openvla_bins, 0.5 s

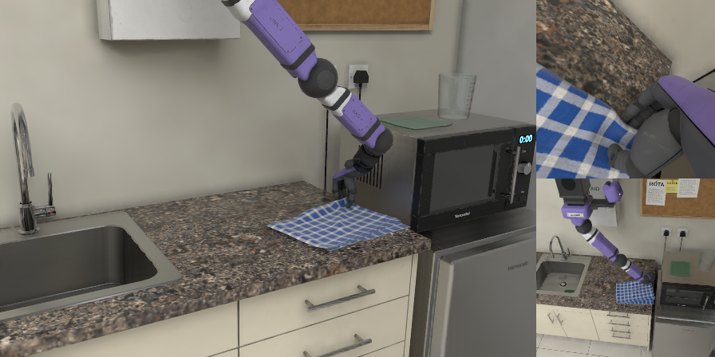R 232 74 1664, 0 97 25, -55 -21 81, 28, tips 16 26 121, 21 68 122, 4 70 122, -12 69 120, -28 71 108. Base. Camera 1451, 1 -96 -28

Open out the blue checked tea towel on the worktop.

128 128 128 128 128 128 25 127 123 131 128 128 129 128 127 128 128 124 128 128 124 128 128 128 128
